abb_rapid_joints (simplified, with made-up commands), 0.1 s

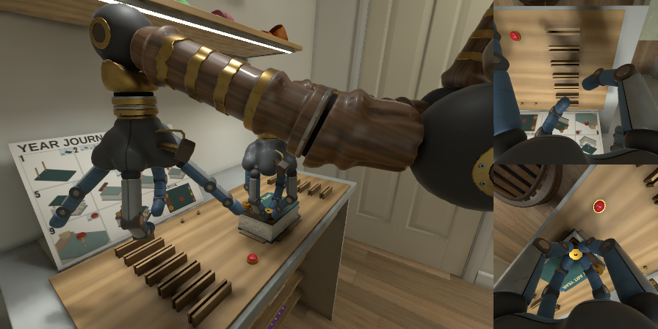R joints -2 14 -41 92 9 -103 44, 517 74 893, 0 0 -100, 100 0 0, 20, tips 0 -20 179, 20 -1 179, 1 20 179, -20 1 179. L joints -18 11 33 103 -7 -112 -62, 586 334 956, -1 0 -100, -71 71 1, 38, tips 0 29 163, 146 0 158, 0 -29 163, -146 0 157. Torso joints 577. Base. Camera 249 504 1168, 59 -75 -30, -79 -61 -1
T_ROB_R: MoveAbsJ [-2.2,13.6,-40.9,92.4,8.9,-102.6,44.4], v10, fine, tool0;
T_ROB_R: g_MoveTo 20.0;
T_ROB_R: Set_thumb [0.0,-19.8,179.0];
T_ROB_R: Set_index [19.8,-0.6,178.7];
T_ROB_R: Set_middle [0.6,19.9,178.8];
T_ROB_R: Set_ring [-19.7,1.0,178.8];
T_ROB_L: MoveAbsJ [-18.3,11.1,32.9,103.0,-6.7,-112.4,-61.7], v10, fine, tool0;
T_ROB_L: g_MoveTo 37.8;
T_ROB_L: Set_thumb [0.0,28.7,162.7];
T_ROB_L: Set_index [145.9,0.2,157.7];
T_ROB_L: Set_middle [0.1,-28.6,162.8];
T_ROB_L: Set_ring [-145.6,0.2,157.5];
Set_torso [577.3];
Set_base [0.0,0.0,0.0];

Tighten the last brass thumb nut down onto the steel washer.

T_ROB_R: MoveAbsJ [-2.3,13.6,-40.8,92.3,8.9,-102.6,44.6], v10, fine, tool0;
T_ROB_R: g_MoveTo 21.2;
T_ROB_R: Set_thumb [0.0,-20.9,179.0];
T_ROB_R: Set_index [20.9,-0.7,178.7];
T_ROB_R: Set_middle [0.7,20.9,178.9];
T_ROB_R: Set_ring [-20.8,1.0,178.8];
T_ROB_L: g_MoveTo 37.5;
T_ROB_L: Set_thumb [0.0,28.8,162.6];
T_ROB_L: Set_index [145.8,0.2,157.7];
T_ROB_L: Set_middle [0.1,-28.8,162.7];
T_ROB_L: Set_ring [-145.7,0.2,157.4];
Set_base [0.1,0.1,0.0];
